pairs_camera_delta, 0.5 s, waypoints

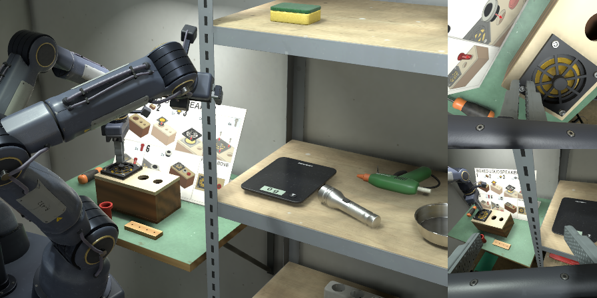R -70 -107 1274, 7 12 99, 99 12 -9, 110. L -308 27 1886, 2 92 39, -6 39 -92, 8. Base. Camera 876, -2 -92 -39

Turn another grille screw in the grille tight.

R: position x=+0 y=+0 z=+0 rotation rx=+0.0 ry=+0.0 rz=+0.0 | L: position x=+0 y=+1 z=+0 rotation rx=+1.0 ry=+36.3 rz=+15.0 grip=-8 | base forward=+0 left=+0 turn_left=+0.0
